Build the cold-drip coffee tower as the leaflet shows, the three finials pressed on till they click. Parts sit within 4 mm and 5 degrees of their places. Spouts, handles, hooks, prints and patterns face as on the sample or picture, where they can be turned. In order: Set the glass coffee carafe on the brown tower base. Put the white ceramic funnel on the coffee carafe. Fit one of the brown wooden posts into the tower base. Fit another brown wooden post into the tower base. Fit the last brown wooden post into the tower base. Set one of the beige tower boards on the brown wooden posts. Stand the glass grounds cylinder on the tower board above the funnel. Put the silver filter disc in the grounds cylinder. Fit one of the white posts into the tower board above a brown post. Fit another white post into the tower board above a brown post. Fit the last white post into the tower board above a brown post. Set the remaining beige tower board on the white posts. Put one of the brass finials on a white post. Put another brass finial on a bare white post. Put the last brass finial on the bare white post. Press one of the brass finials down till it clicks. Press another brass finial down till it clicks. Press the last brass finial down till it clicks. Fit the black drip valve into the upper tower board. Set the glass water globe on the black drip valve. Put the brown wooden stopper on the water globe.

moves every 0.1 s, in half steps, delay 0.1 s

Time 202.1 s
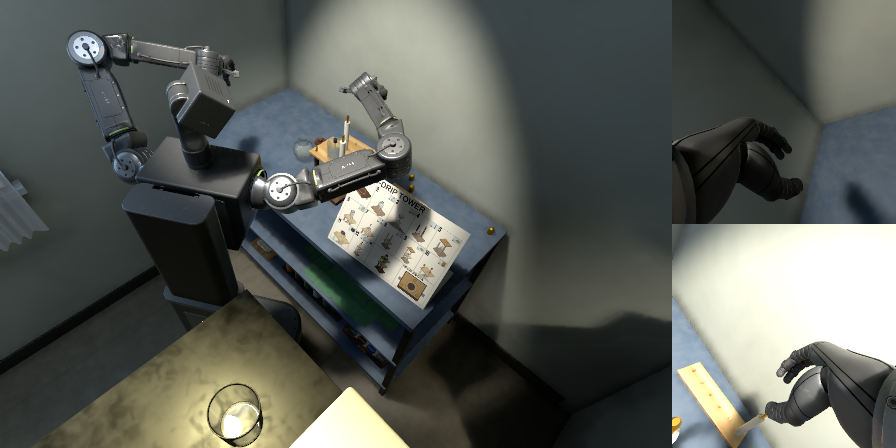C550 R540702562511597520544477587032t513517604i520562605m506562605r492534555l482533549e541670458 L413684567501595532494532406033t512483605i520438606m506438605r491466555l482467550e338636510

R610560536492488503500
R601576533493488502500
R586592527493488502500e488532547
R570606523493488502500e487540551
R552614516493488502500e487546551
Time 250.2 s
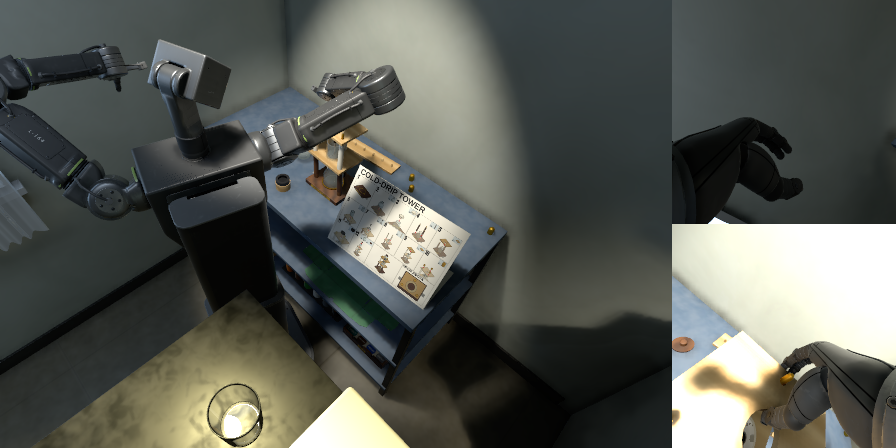C550 R514712552499600500573501569051t514508605i520571605m505571605r492535547l482535542e530633477 L338666526480595525558532425033t512483605i520438606m506438605r491466555l482467550e319618435

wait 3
Rt502535491i498481498m500482496r500501500
Rt500513499i499494500m500494499
Rt500499500i500501500m500501500r500499500
Rt500499500m500501500r500499500
Rt500499500i501502500m500502500
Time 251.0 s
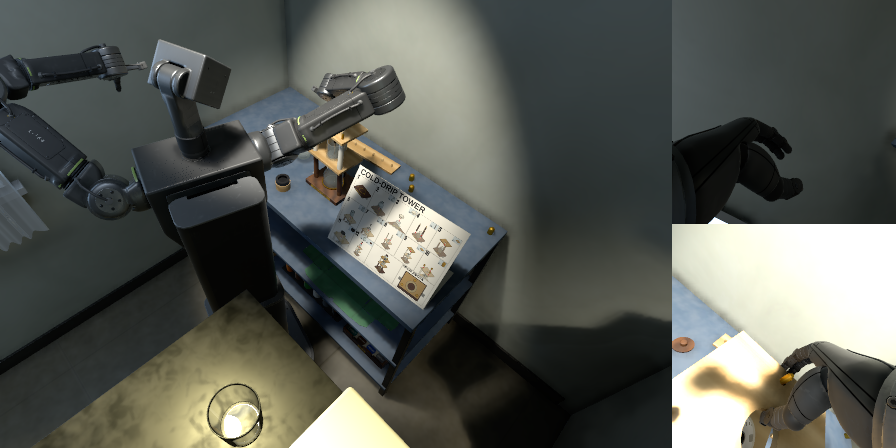C550 R514712552499600500572500569053t514507605i519573605m505572605r492536547l482535542e530633477 L338666526480595525558532425033t512483605i520438606m506438605r491466555l482467550e319618435

Rt500499500i500502500m500502500
Rt500495499i500506500m500505500r500500501l500500501
Rt500489499i500510500m500510500r500499503l500499503
Rt499492500i500508500m500508500r499501504l500498505
Rt499497500i500503500m500503500r500499505l500499503
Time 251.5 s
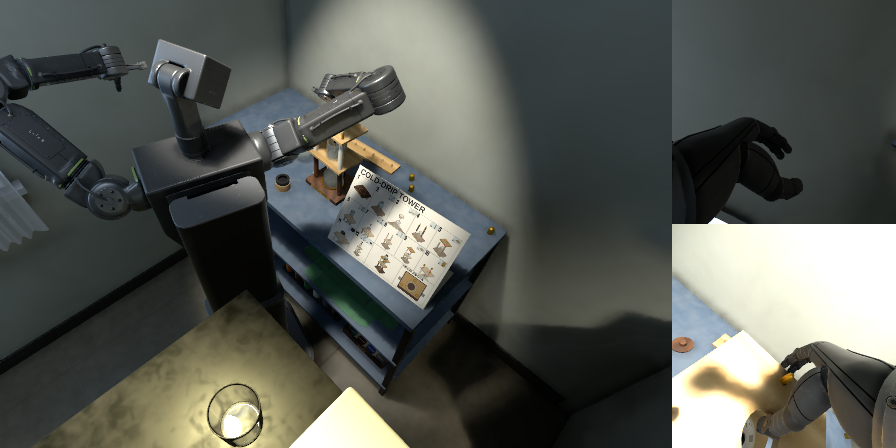C550 R514713552500600500573500569073t514497604i520583605m505582605r492534550l482534545e530633477 L338666526480595525558532425033t512483605i520438606m506438605r491466555l482467550e319618435

R501496497i500498500m500498500l501498503
R501484497i500497500r500500502l501499502
R499468498t500501500r500500502l501499502
R498454496i500499500
R498450496500498500500r500500502l500500501
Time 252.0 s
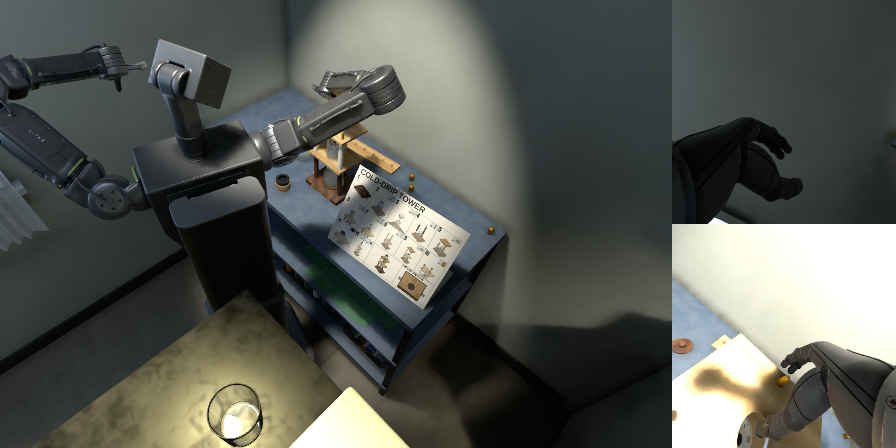C550 R514709552500600500572500569070t513498604i520580605m505580605r492534554l482532549e529632475 L338666526480595525558532425033t512483605i520438606m506438605r491466555l482467550e319618435

R495454496500492500500l500500501
R494462497500486500500
R489474497503474501500
R485484497504464500500
R484490495504456500500
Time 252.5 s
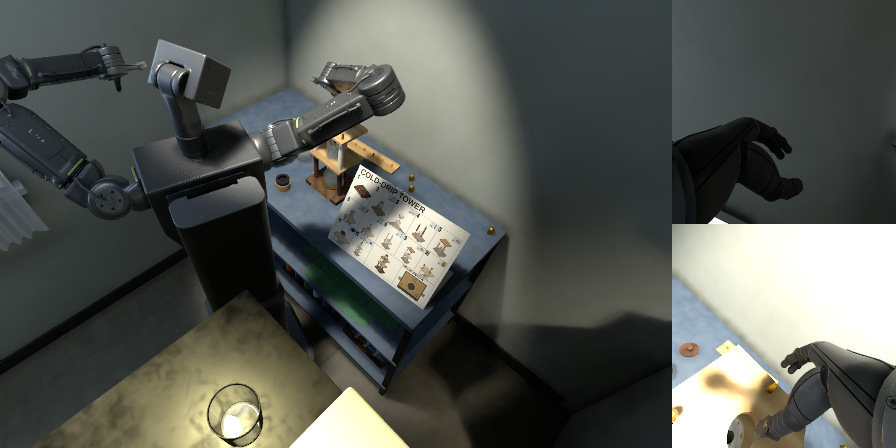C550 R512702552499600501563499577070t513498604i520580606m505580605r492534555l482532549e529630469 L338666526480595525558532425033t512483605i520438606m506438605r491466555l482467550e319618435

R481492494504454500500
R480492492504452500500
R479492495505452502500e509516466
R479492495505452502500e516528467
R479492495505452502500e515528469
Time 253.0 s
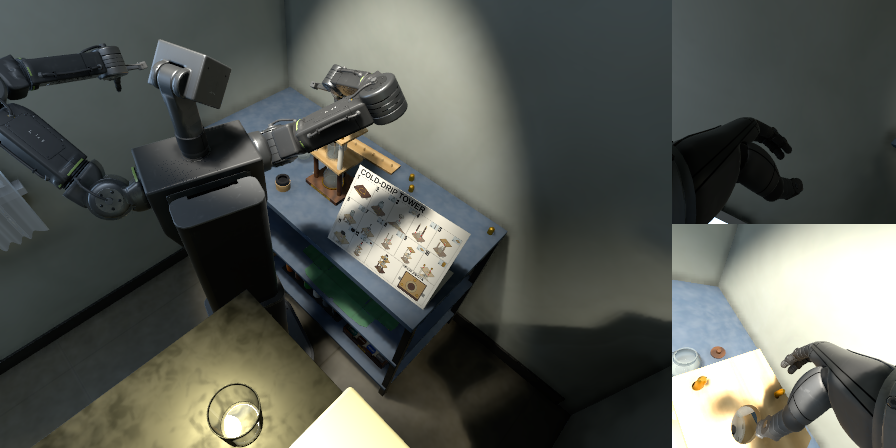C550 R509701552499600504537497593070t513498604i520580606m505580605r492534555l482532549e529630464 L338666526480595525558532425033t512483605i520438606m506438605r491466555l482467550e319618435

R481492494504452500500e509520475
R481492494504452500500
R481492494504452500500
R479492495504452500500
R479492495505452502500
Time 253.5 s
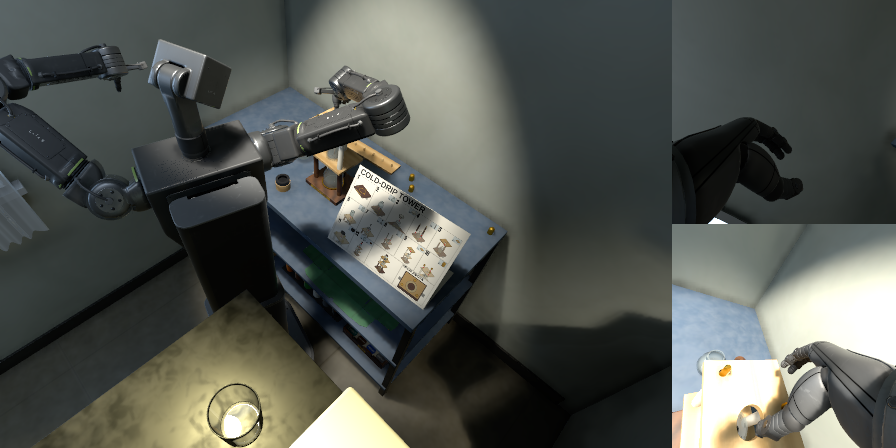C550 R504699551497600506500494600070t513498604i520580606m505580605r492534555l482532549e531635458 L338666526480595525558532425033t512483605i520438606m506438605r491466555l482467550e319618435

R481494494505452502500
R481492494504452500500
R481492494504452500500
R479492495504452500500
R479492495504452500500
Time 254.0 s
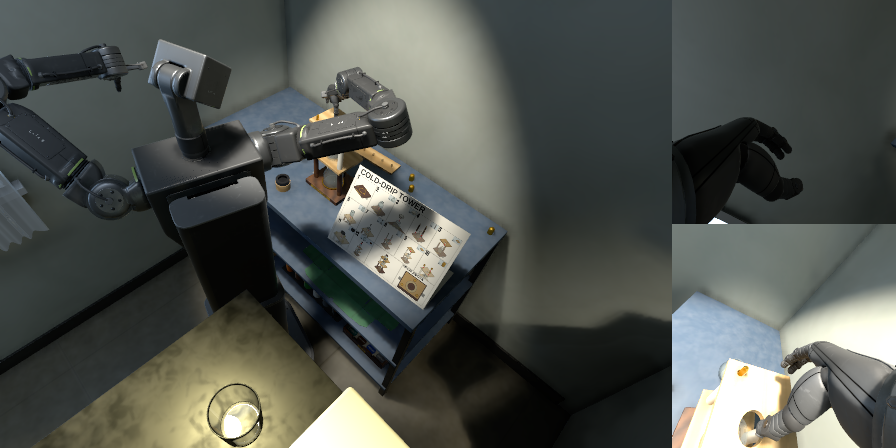C550 R501698551494600507469491595070t513498604i520580606m505580605r492534555l482532549e534642456 L338666526480595525558532425033t512483605i520438606m506438605r491466555l482467550e319618435

R479492495504452500500
R479492495504450500500
R479492495505450502500
R479492495505450502500
R482494496504454500500
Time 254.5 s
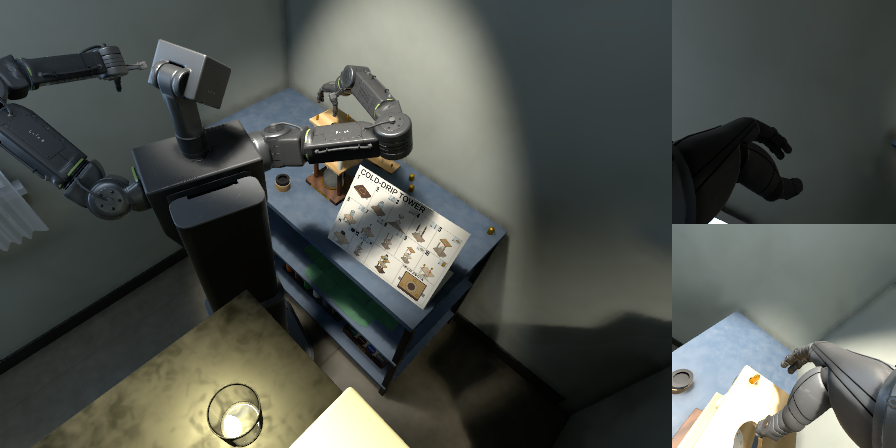C550 R496697550490599508436488576070t513498604i520580606m505580605r492534555l482532549e539656460 L338666526480595525558532425033t512483605i520438606m506438605r491466555l482467550e319618435

R482494496504458500500
R486494496503466501500
R488494495503474501500
hold
hold
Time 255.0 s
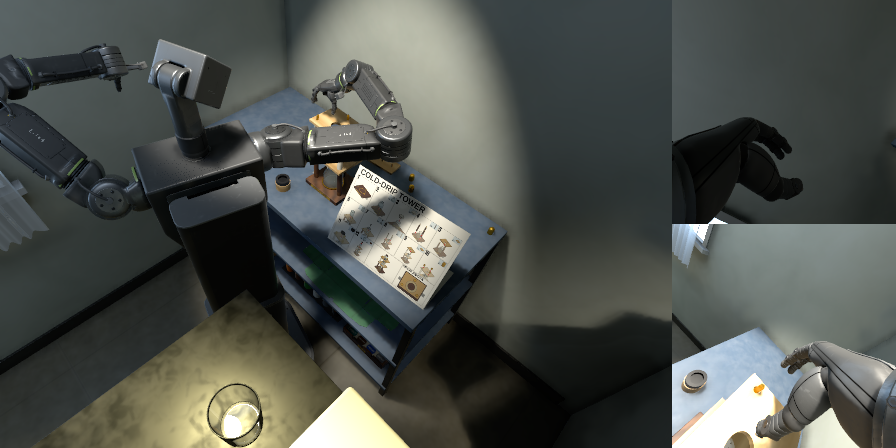C550 R493696550488599508420486558070t513498604i520580606m505580605r492534555l482532549e540661465 L338666526480595525558532425033t512483605i520438606m506438605r491466555l482467550e319618435

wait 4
R501500497
hold
hold
hold
R499498498
Rt513508502i500507498m500503500r500500501
Rt538530496i501520493m500512499r500498512l500500504
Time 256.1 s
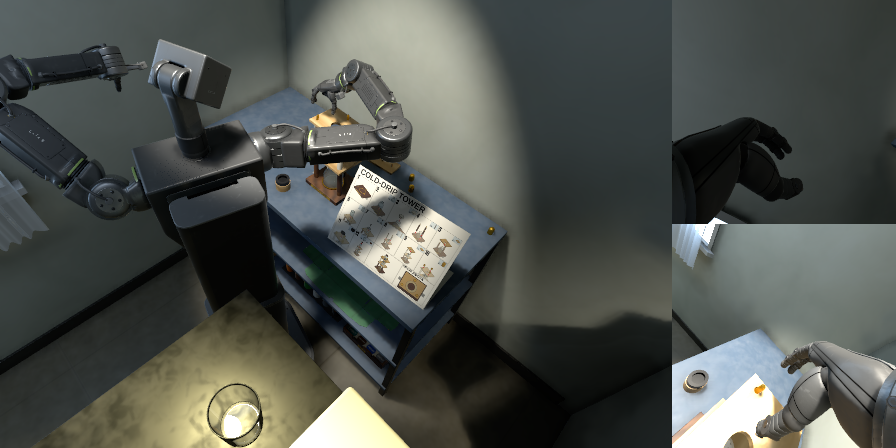C550 R494696550488599508420486558070t513498604i520580606m505580605r492534555l482532549e540661465 L338666526480595525558532425033t512483605i520438606m506438605r491466555l482467550e319618435

Rt548552482i502530485m499529495r497519539l497507525
Rt533567466i502531480m499538487r493562541l489535538
Rt501564461i502522483m499532485r493588513l481563522
Rt486542473r496571489l486561501
Rt483521487i500501498m499509492r500526488l495539485
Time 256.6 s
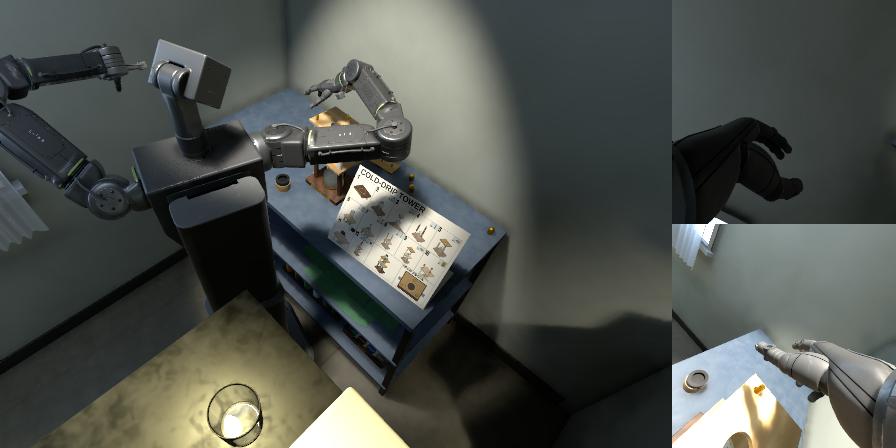C550 R494696550488599508420486558040t564566576i522617586m504619595r486587602l471562588e540661465 L338666526480595525558532425033t512483605i520438606m506438605r491466555l482467550e319618435

Rt492504499i497490510m499498501r501503497l500510493
Rt496490507i492468521m499468515r501480511l501498501
Rt492477511i493442521m500426506r503440507l505467512
Rt483467508i495436512m502420475r506422478l513440496
Rt473461497i499452501m502445461r505441461l513442473
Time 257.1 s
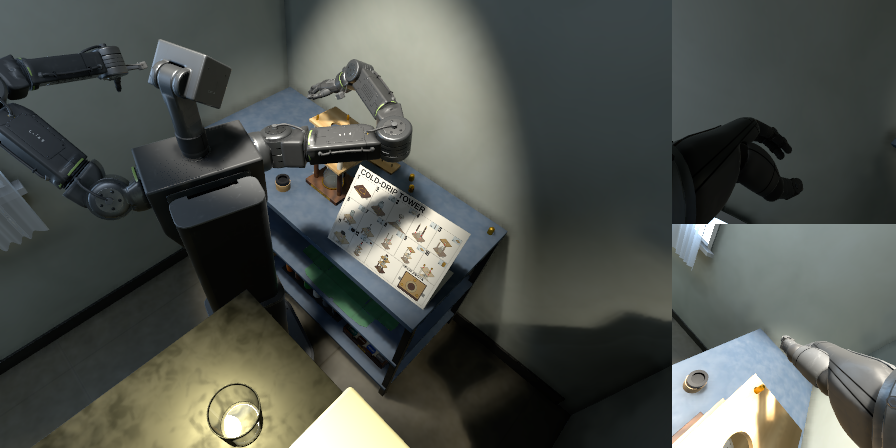C550 R494696550488599508420486558001t545576571i516589604m503592605r486593599l467590581e540661465 L338666526480595525558532425033t512483605i520438606m506438605r491466555l482467550e319618435

Rt479474494r503475463l505465467
Rt486483495l503491476
Ri500495499m500499494r500499494l504499493
R500500496t498497499r500500496l502500496
R501514497t499498499i500499500
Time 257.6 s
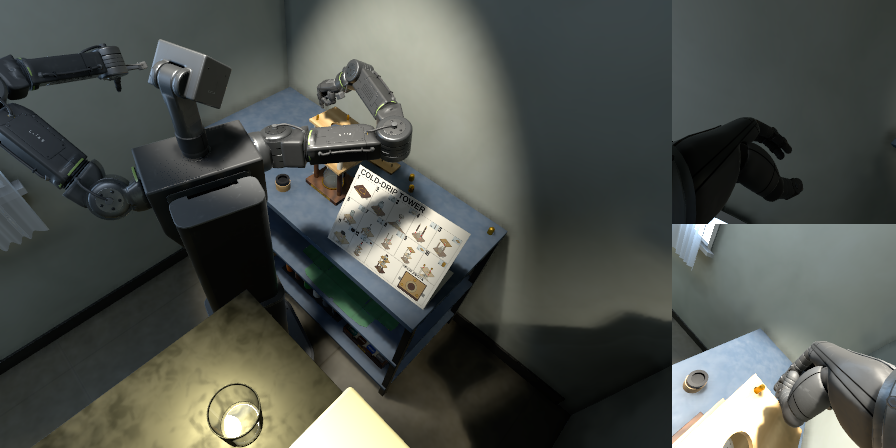C550 R494696550488599508420486558000t519539568i514542605m505537565r491533559l480532553e540661465 L338666526480595525558532425033t512483605i520438606m506438605r491466555l482467550e319618435

R501530497
R503546496i500501500
R503554496
R503550496
R501540497
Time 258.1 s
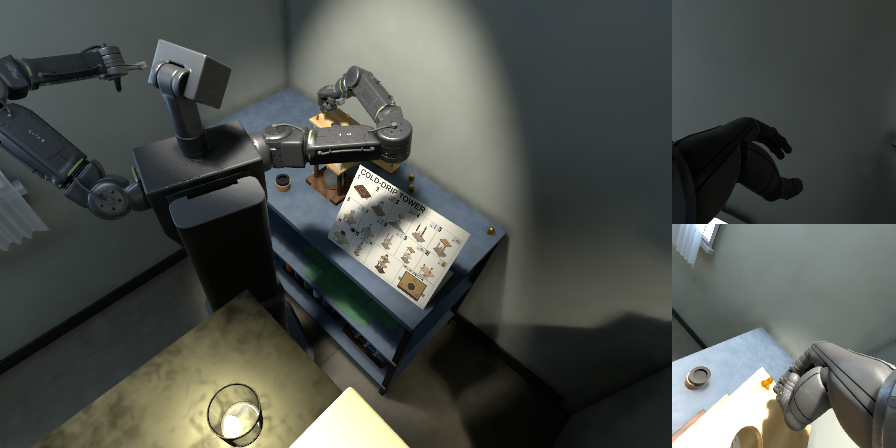C550 R494704550488599508420486558000t518537568i515540604m505537563r491534556l482532551e540662465 L338666526480595525558532425033t512483605i520438606m506438605r491466555l482467550e319618435

R500530496
R499522494
R499518494
R498518492i499503501
R499524494499498498500i499503501
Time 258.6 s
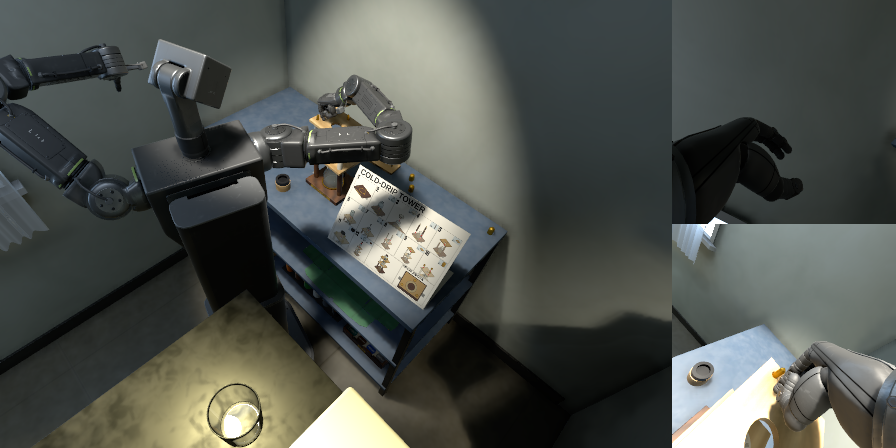C550 R494709550488599508420486558000t518537568i515538604m505537563r491534556l482532551e540663464 L338666526480595525558532425033t512483605i520438606m506438605r491466555l482467550e319618435

R501526497
R502524499i499504502
hold
hold
Ri499504501
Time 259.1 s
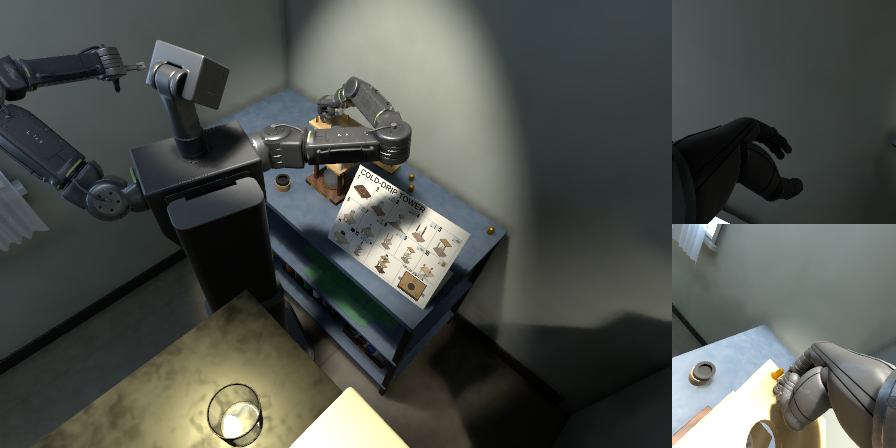C550 R494710549488599508419486557000t518537568i515538604m505537562r491534556l482532551e540663465 L337666525480595525558532425033t512483605i520438606m506438605r491466555l482467550e319618435

hold
hold
Ri499505502
R504518500i499506502
R504510500
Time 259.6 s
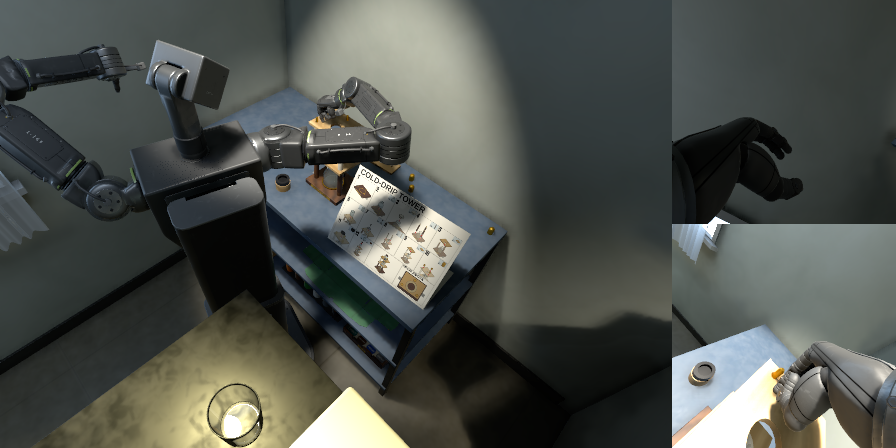C550 R494710549488599508419485557000t518537568i515539604m505537562r491534556l482532551e540663465 L337666526480595525558532425033t512483605i520438606m506438605r491466555l482467550e319618435

R504500500i500503500
R503490501
R502474499
R499452498
R502442495500506500500i500501500
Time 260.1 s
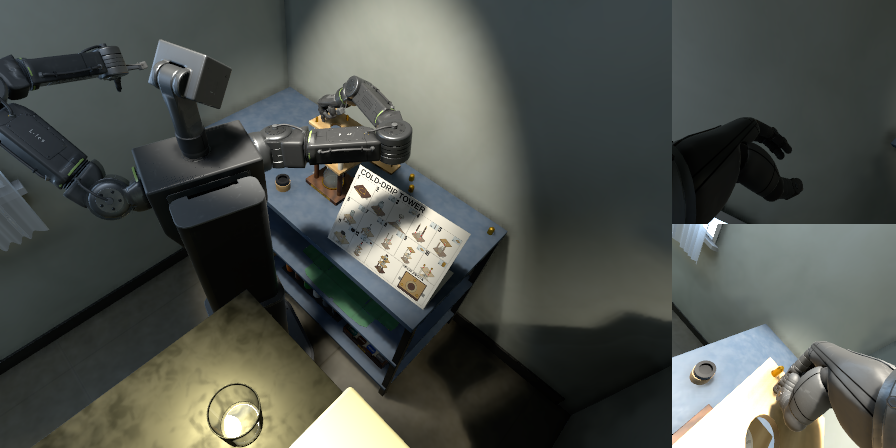C550 R494709550489599507419486557000t518537568i515539604m505537562r491534556l482532551e540663464 L338666527480595525558532425033t512483605i520438606m506438605r491466555l482467550e319618435

R510446493500514500500
R520458494497526499500i499500500
R530474493496536500500i499500500
R536484495495544498500i500501501
R539488493495546498500i500502501
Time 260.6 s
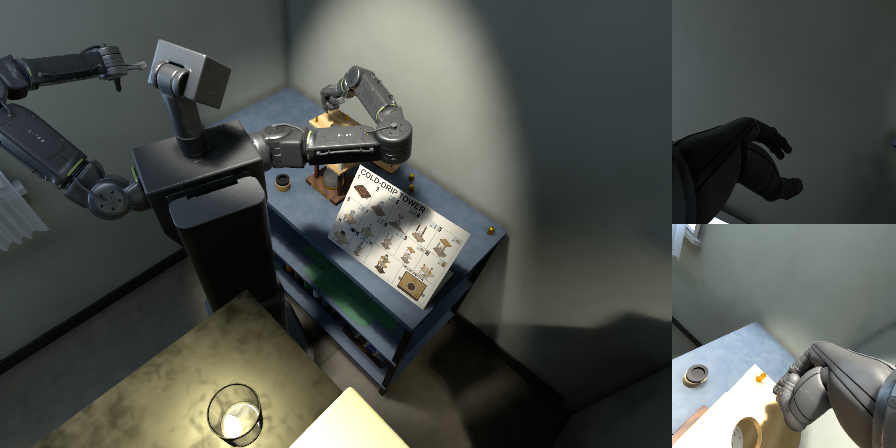C550 R497700549490599508427487567000t518537568i515538604m505537563r491534556l482532551e540659461 L338666526480595525558532425033t512483605i520438606m506438605r491466555l482467550e319618435

R541488492496548497500
R540488490497548499500
R540490490497550499500
R539490493495550498500
R539490493495548498500
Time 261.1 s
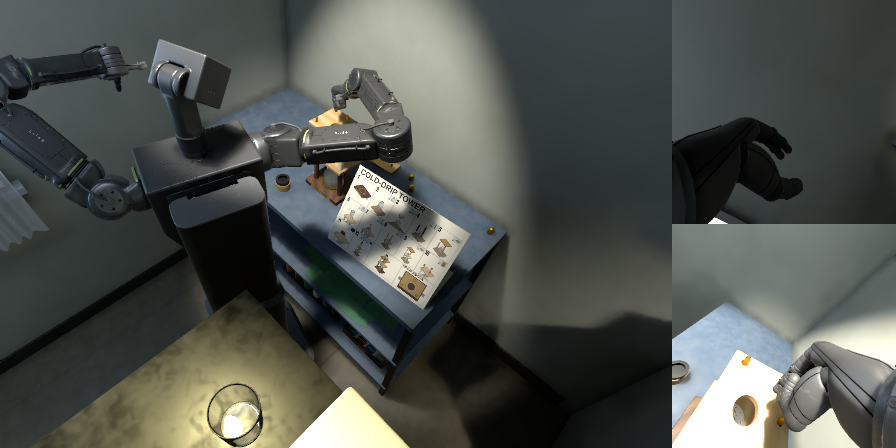C550 R507698548493600507457491590000t518537568i515540605m505537562r491534556l482532551e536648452 L338666526480595525558532425033t512483605i520438606m506438605r491466555l482467550e319618435

R540490495495548498500
R539490493495548498500e481458485
R541490492496548497500e489480488
R539490493496548497500e498500488
R541490492496550497500e504514491
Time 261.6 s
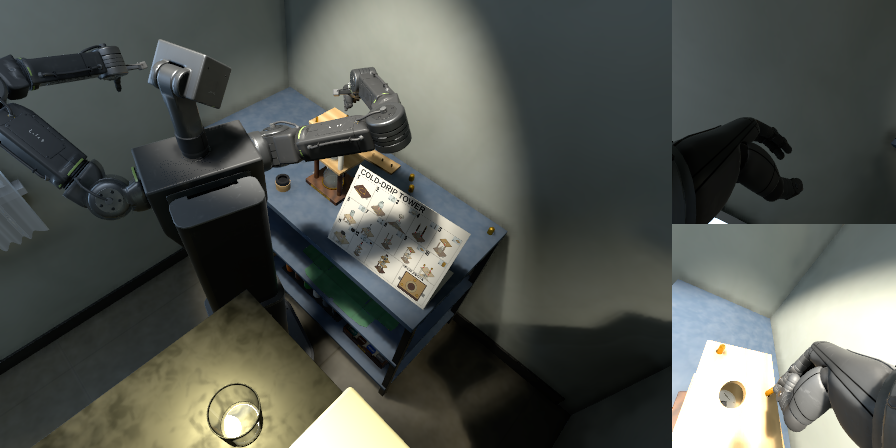C550 R515696547497600504490495599000t518537568i515540605m505537562r491534556l482532551e533641449 L338666526480595525558532425033t512483605i520438606m506438605r491466555l482467550e319618435

R542490494495550498500e509524495
R542490494495550498500e512532498
R540490495495548498500e511526503
R537490494496546497500e506510506
R533490494496540497500
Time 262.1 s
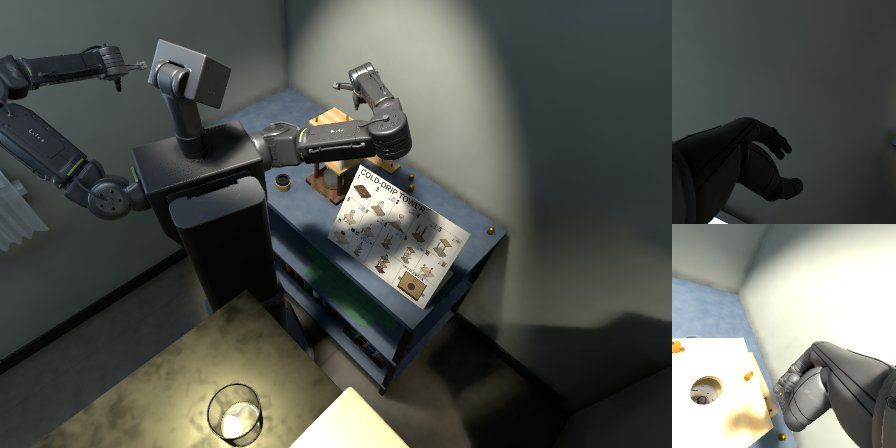C550 R523694546498600502522499598000t518537568i515540605m505537562r491534556l482532551e534645449 L338666526480595525558532425033t512483605i520438606m506438605r491466555l482467550e319618435

R526492493497532499500
R518494495497522499500
R509496495499512498500
hold
hold
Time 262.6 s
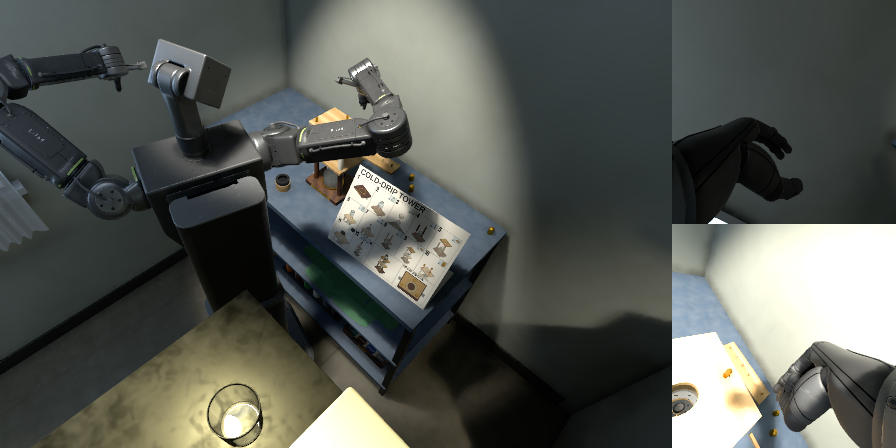C550 R529693546499600500542500591000t518537568i515540605m505537562r491534556l482532551e534644450 L338666526480595525558532425033t512483605i520438606m506438605r491466555l482467550e319618435

hold
hold
Rt499501506i499506502m500500503
Rt498495523i499522504m499503517
Rt496475535i501534503m499519534
Rt496459530i503537499m500540538
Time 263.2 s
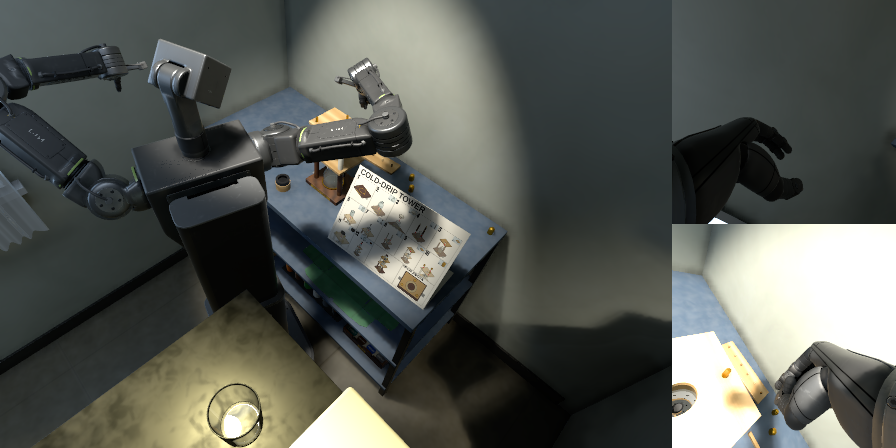C550 R529693546500600500543500590004t516532589i514559608m504539580r491534556l482532551e534644450 L338666526480595525558532425033t512483605i520438606m506438605r491466555l482467550e319618435

Rt497458514i503526497m501543525
Rt499473502i502518496m501533509
Rt499487498i504512497m501520501
hold
hold
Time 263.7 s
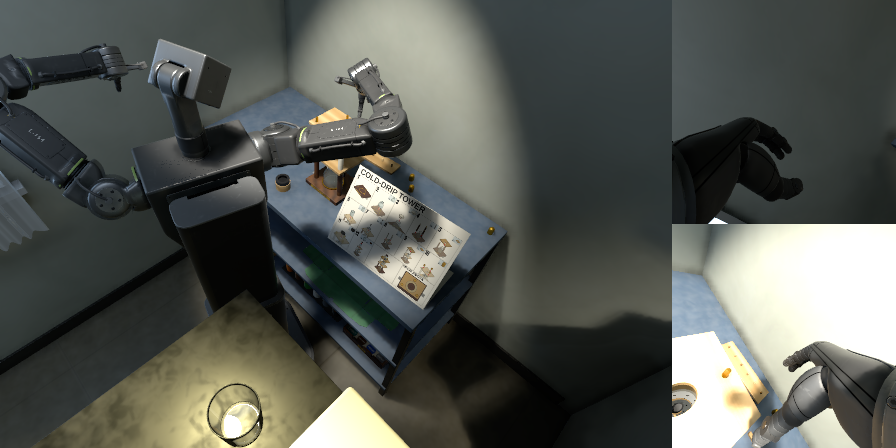C550 R529693546500600500543500590081t513490603i519587605m505587605r491534556l481532551e534644450 L338666526480595525558532425033t512483605i520438606m506438605r491466555l482467550e319618435

R516502501500506500500t500502501i501497501m500498500
R537512505500510500500t500508501i500491501m500491500
R564532509500518500500t500511501i500488501m500488500
R583556512500522500500t500512501i500489500m500488500
R595576513500526500500i500490500m500488500
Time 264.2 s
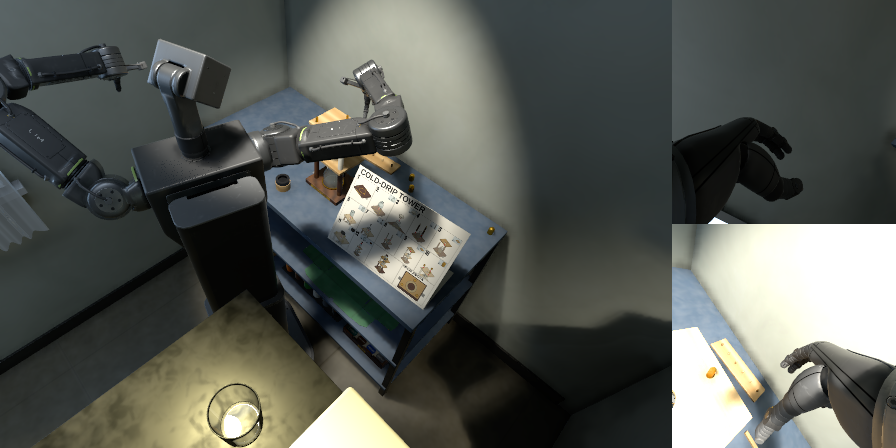C550 R535696547499600500549501587070t512497604i520578606m505579605r491534556l481532551e535644451 L338666526480595525558532425033t512483605i520438606m506438605r491466555l482467550e319618435

R599586516502528499500i500489500m500488500
R599592516502530499500t500503498i500489500m500488500
R598596514501530497500t500507499i500496500m500495500
R595600513501530497500t500510500i500496500m500496500
R593602514501530497500t500502500i500497499l501501499
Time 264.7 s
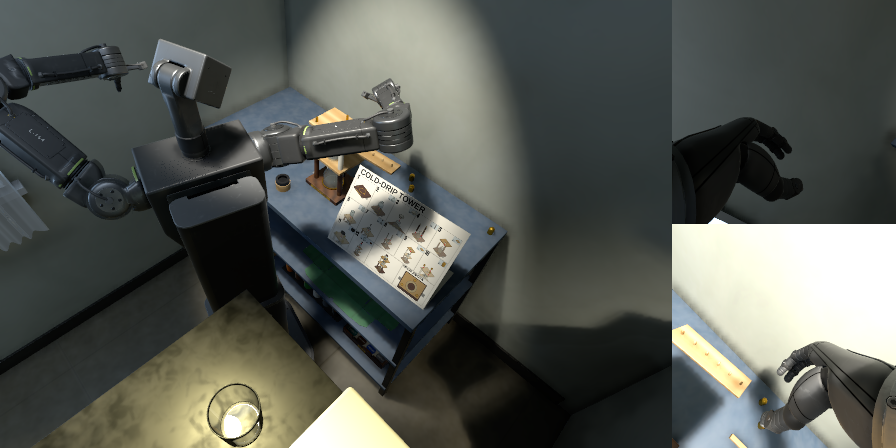C550 R556715551499600500565501576044t513508604i520565606m505564605r491534556l481532551e537649459 L338666526480595525557532425033t512483605i520438606m506438605r491466555l482467550e319618435

R591604513501530497500t501510499i499491498m500493498r500500498l501501498
R589606514501532497500t500503500i500499500m500499500r501500500l501500500
R583610512499532498500t500504500e505558574
R579612513499530498500r500500501
R574616511501530497500
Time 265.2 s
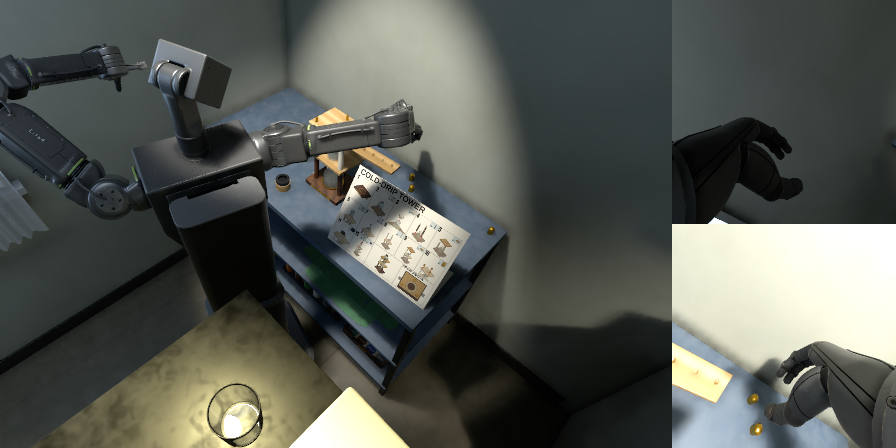C550 R576740554499600499581501558034t513515605i520562605m505562605r492534556l482532550e540661476 L338666526480595525557532425033t512483605i520438606m506438605r491466555l482467550e318618435

R566620510501530497500
R554620508502530499500
R542614507501528497500
R528590506501522497500
R515566503501516497500
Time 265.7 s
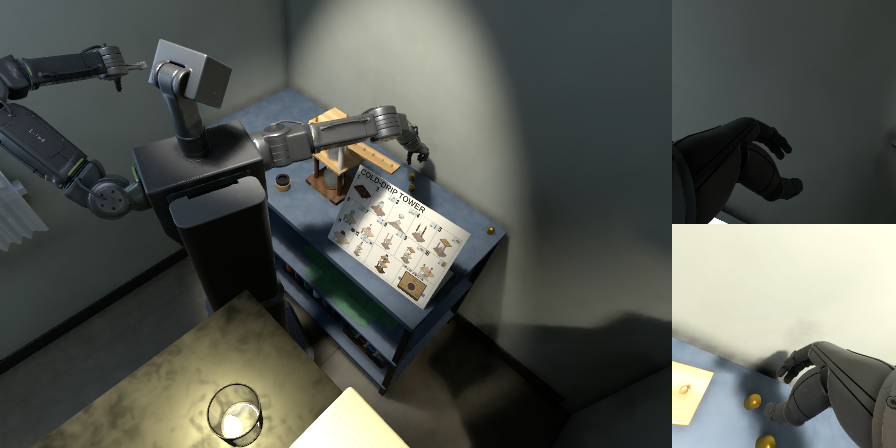C550 R587764556499600500591501541034t513515605i520563606m505562605r492534556l482532550e535673497 L338666526480595525557532425033t512483605i520438606m506438605r491466555l482467550e318618435

R505540502501510497500
R502522499
hold
R499504498
hold
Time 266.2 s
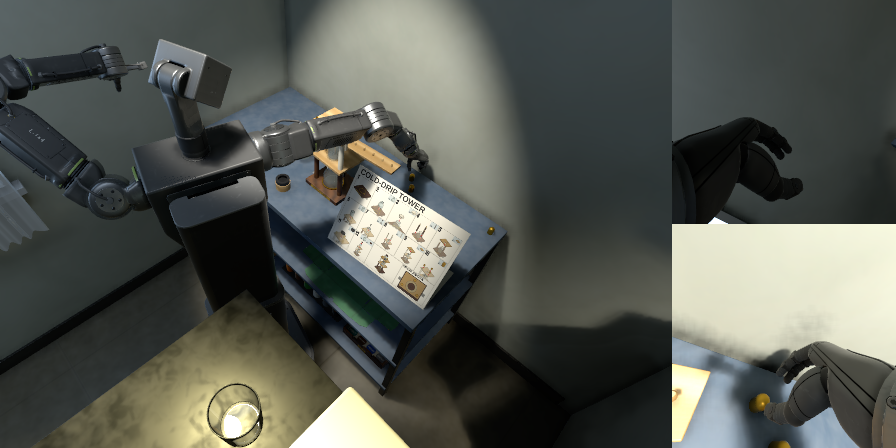C550 R588770557500600500593500537034t513515605i520563606m505562605r492534556l482532550e532676503 L338666526480595525558532425033t512483605i520438606m506438605r491466555l482467550e318618435

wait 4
R498496496
hold
hold
hold
R494508494
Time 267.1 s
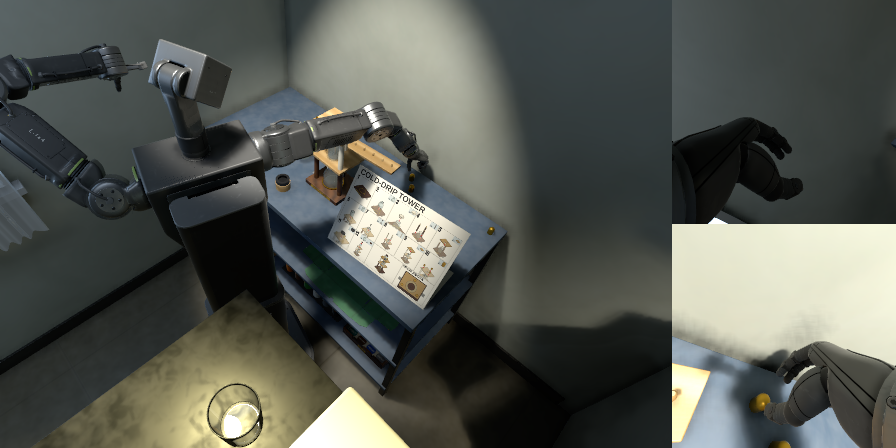C550 R588770557500600500593500537034t513515605i520563606m505562605r492534556l482532550e531677503 L338666526480595525558532425033t512483605i520438606m506438605r491466555l482467550e318618435

R494522492
R493538490
R494548492
R494546494
R497536495e483538518
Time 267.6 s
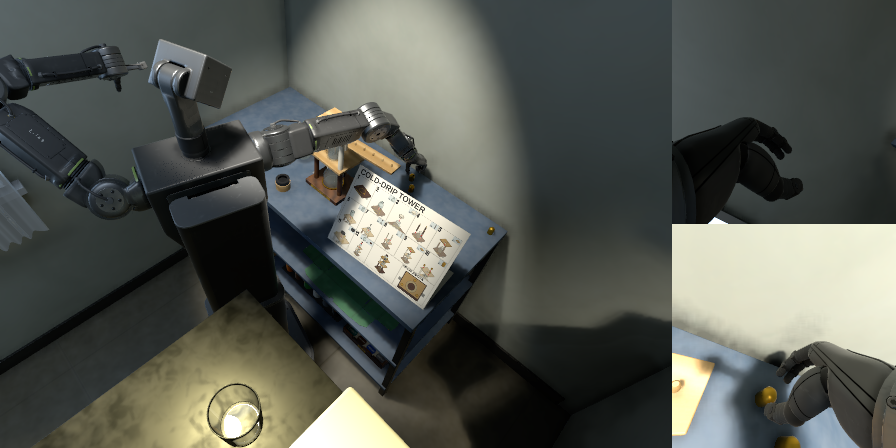C550 R587777556500600500593500537034t513515605i520563606m505562605r492534556l482532550e528682508 L338666526480595525558532425033t512483605i520438606m506438605r491466555l482467550e318618435

R498522496e490528507
R500512496
hold
hold
hold
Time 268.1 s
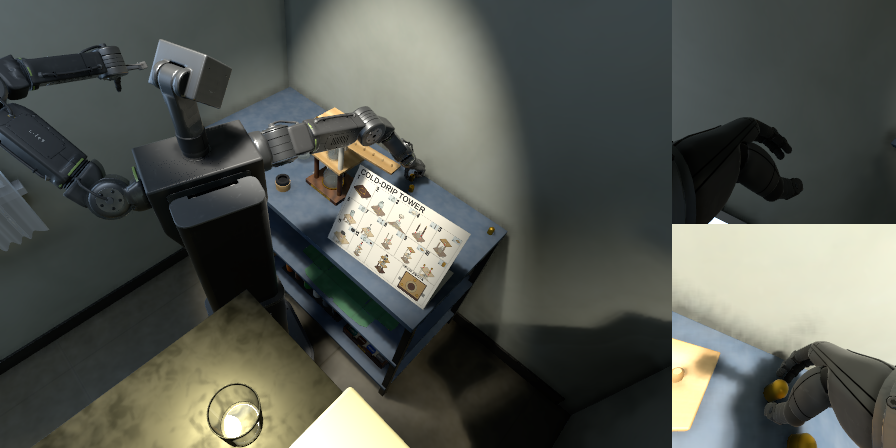C550 R587781555500600500593500537034t513515605i520563606m505562605r492534556l482532550e526685509 L338666526480595525558532425033t512483605i520438606m506438605r491466555l482467550e318618435

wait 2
Rt500504500i500497500m500497500
Rt500506500i500494500m500495500
Rm500495500
Rt500505500i500494500m500494500
Rt500505500i500494500m500494500
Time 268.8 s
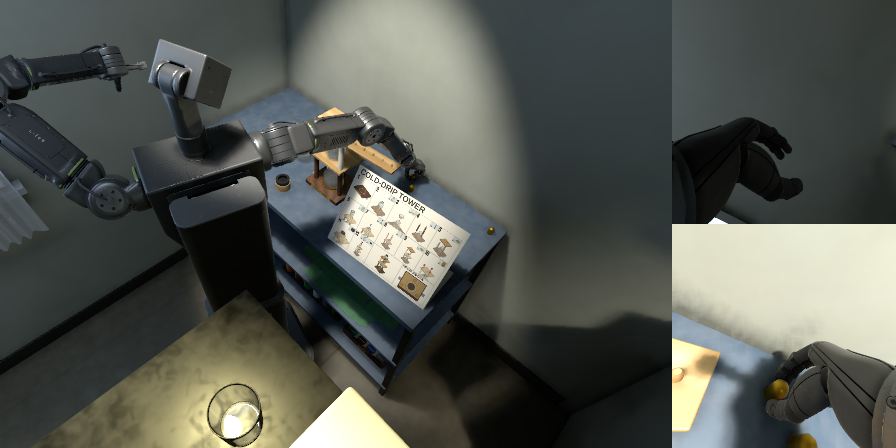C550 R587781555500600500593500537024t513521605i520557606m505557605r492534556l482532550e526685509 L338666526480595525558532425033t512483605i520438606m506438605r491466555l482467550e318618435

Ri500494500m500494500
Rt500504500i500494500m500494500
Rt500503499i500498499m500499499
Rt500508498i499497499m500498499r500500499l500500499
Rt501513496i499496498m500496497r500500497l500500498
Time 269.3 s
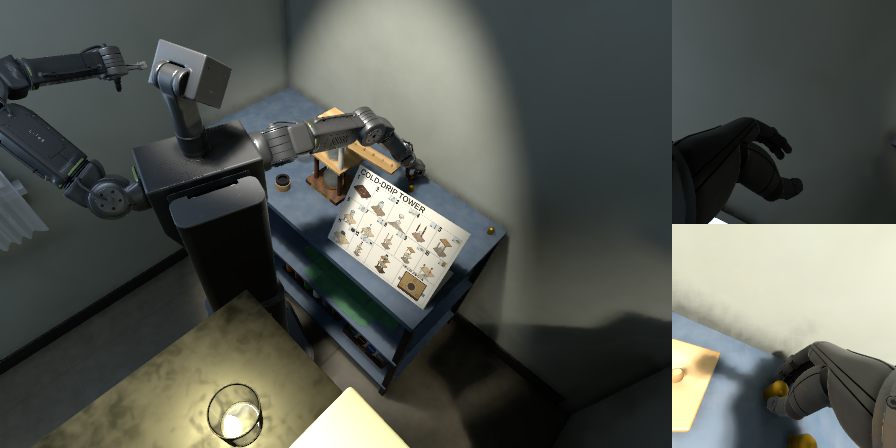C550 R587781555500600500593500537016t513523605i520552606m505552606r492534556l482532550e526685509 L338666526480595525558532425033t512483605i520438606m506438605r491466555l482467550e318618435

R498496496t501513496i499495498l501500498
R498480496t501513496i499493498m500493497l501500498
R498460496500498500500t501512497r500500498l501500498
R496432497500488500500r500500498
R494408497501476502500r500500498l500500498
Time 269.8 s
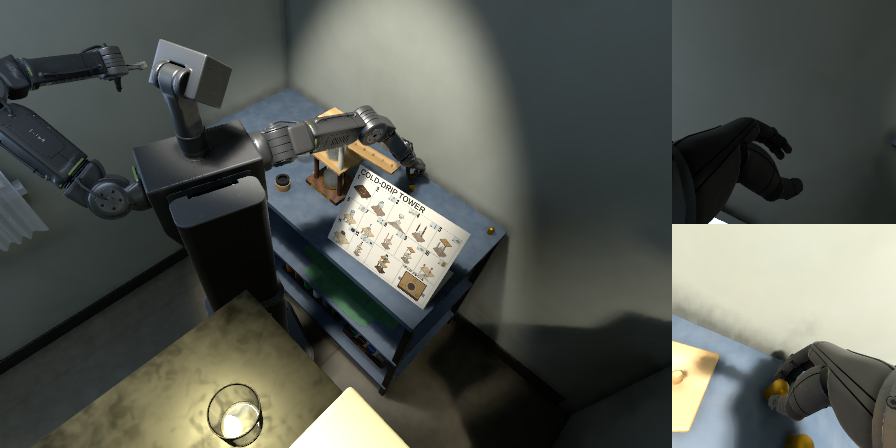C550 R587778556500600500593500538014t513525604i521552606m506552605r492534552l483533547e529680506 L338666526480595525558532425033t512483605i520438606m506438605r491466555l482467550e318618435

R489386497501466502500e545410422 Le501498502
R484372495503460501500m499494498r500500498l500500498
R478364496502456499500
R469364496502454499500
R460366496500454500500r500501498l500501499
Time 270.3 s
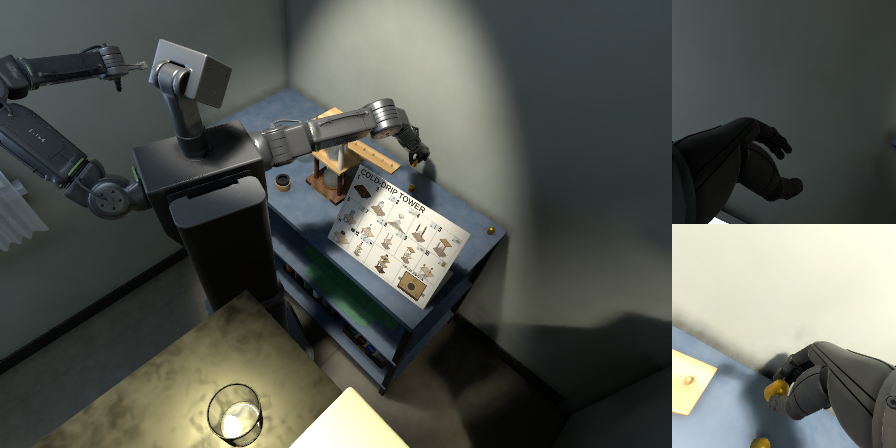C550 R585757555500600500583500556014t513525604i521552606m505552605r492533550l482533545e536665492 L338666526480595525557532425033t512483605i520438606m506438605r491466555l482467550e318618435

R452368496501454502500
R443374494499454503500
R431378493501452502500
R419386493501452502500
R412392492501454502500t502512497r500501499l500501499
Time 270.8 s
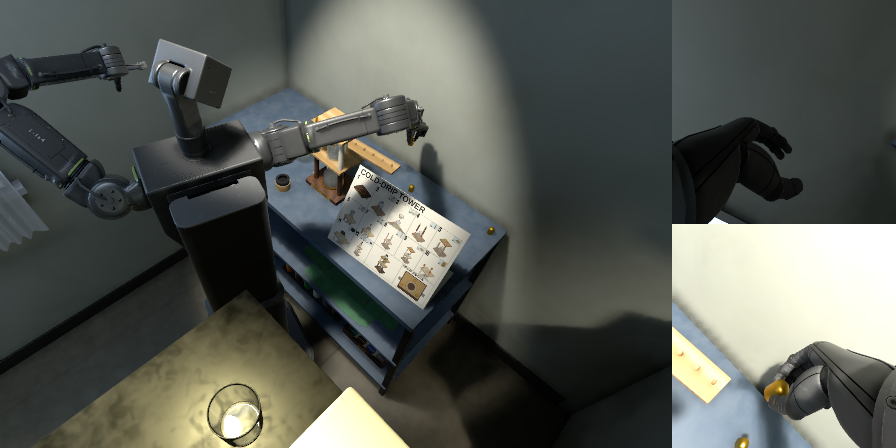C550 R575731555500600500560500580014t513525604i521552606m505552605r492534548l482534544e538650475 L338666526480595525558532425033t512483605i520438606m506438605r491466555l482467550e319618435

R403400492499454503500
R396408492499454503500
R389418491499454503500
R383426492501454502500
R378434492501454502500t501512496i498493498r499501499l500501500
